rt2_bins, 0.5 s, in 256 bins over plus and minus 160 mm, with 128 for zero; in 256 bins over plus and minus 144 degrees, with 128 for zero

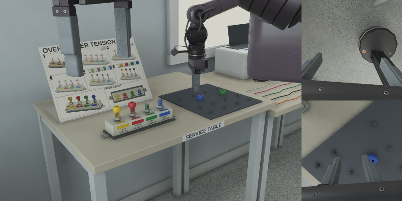R 395 -393 933, 0 0 -100, 47 -88 0, 39. L 286 392 1221, 0 0 -100, 0 -100 0, 110. Base. Camera 37 742 1308, 42 -84 -34, -90 -43 -3

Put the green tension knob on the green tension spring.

0 88 42 114 128 128 135 164 128 128 128 128 128 128 0 128 128 128
